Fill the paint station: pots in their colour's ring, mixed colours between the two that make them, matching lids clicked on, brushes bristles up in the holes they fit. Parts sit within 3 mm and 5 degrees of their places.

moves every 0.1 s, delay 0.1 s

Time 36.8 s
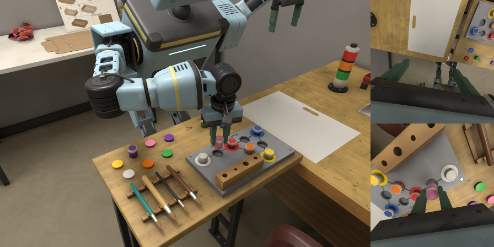C536 R524634407501600500403500476028e448587398 L586575495500600500417500444110e604542567

R499521500
R500515499
R500512500
R500510501
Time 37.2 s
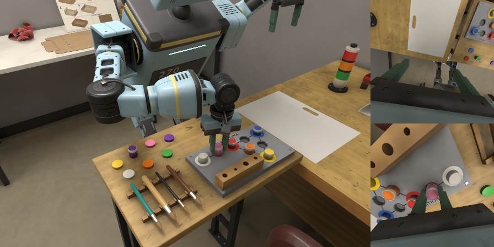C536 R524641407500600500403500476028e448591398 L586575495500600500417500444110e604542567

R500506500
hold
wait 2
R500502500500500501512
hold
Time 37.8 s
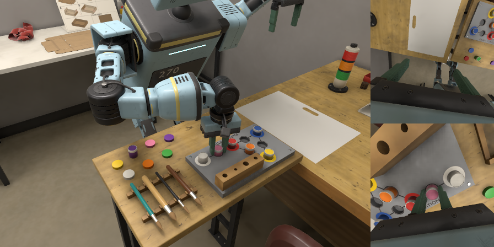C536 R524644407500600500403501476028e448592398 L586575495500600500417500444110e604542567

R500501500
hold
hold
hold
R497484500
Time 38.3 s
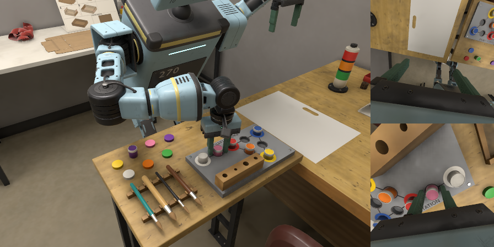C536 R524644407500600500403500476040e448592398 L586575495500600500417500444110e604542567

R491472500500500500504
R472476500
R453491501
R444499501
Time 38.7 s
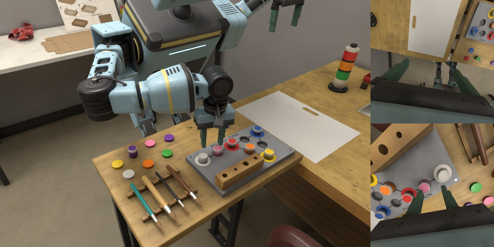C536 R516636408500600500403500475044e443589397 L587575495500600500417500444110e604542567

R443502501e444499503
R443502501
R443503502
R442504502
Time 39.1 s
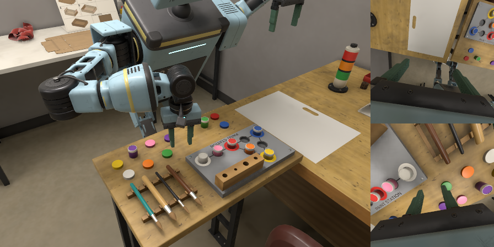C536 R492636408500600500403500475044e419589398 L586575495500600500417500444110e605541567

R442502501
R442502501
R444502501
R454502502
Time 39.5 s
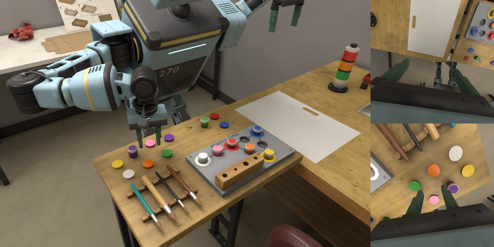C536 R467638409500600500403500475044e394590407 L586575495500600500417500444110e605541567

R468502501
R484501500
R495500500
hold
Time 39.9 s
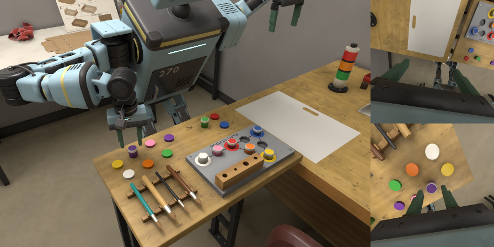C536 R455638410500600500403500475044e379590417 L586575495500600500417500444110e605541567

R500500500
R500502500
R501511499
R502520499
R501519500
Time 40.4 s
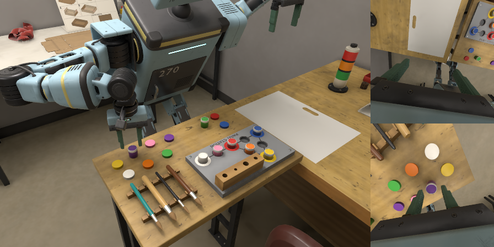C536 R455639410500600500403500475044e380590417 L586575495500600500417500444110e605541567

R500511500
R500504500
hold
hold
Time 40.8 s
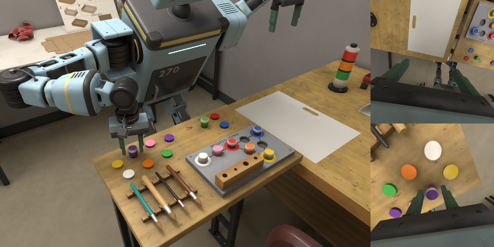C536 R456646409500600500403500476044e380592417 L586575495500600500417500444110e605541567

R500500500500500500460
R500500500500500500460
R500500500500500500460
R500500500500500500470
hold
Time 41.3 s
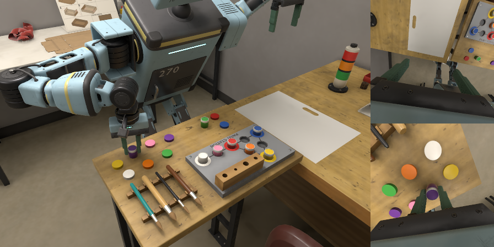C536 R456646409500600500403500476029e380592417 L586575495500600500417500444110e605541567

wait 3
R504487501
R511475502
R527477504
R542487506e540493471
